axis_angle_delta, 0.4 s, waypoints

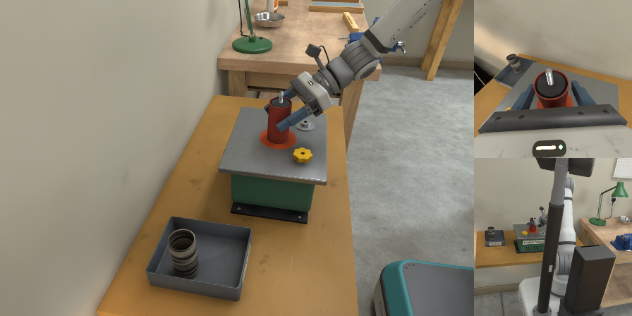R 709 3 213, 78 36 -51, 42 -91 0, 74. Camera 680 694 632, 14 -77 -62, -99 -17 -1

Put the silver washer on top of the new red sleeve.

position: -9.9 -7.9 -1.2; rotation: -0.45 0.89 -0.05 2.6
